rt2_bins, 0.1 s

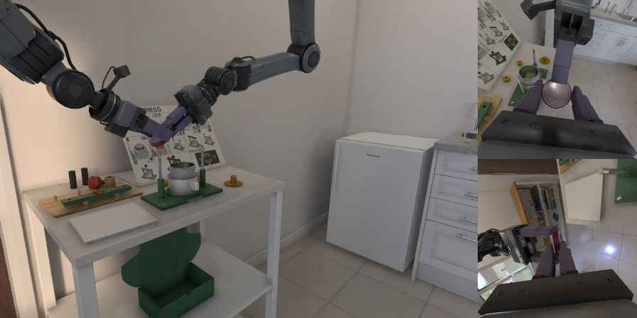R 145 107 235, 1 81 -58, -1 -58 -81, 14. L 144 137 228, 0 -87 -50, -100 0 0, 57. Base. Camera -475 495 334, 68 -70 -24, -72 -70 1

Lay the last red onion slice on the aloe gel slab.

0 128 128 128 128 128 128 226 128 128 128 128 128 128 108 128 128 128
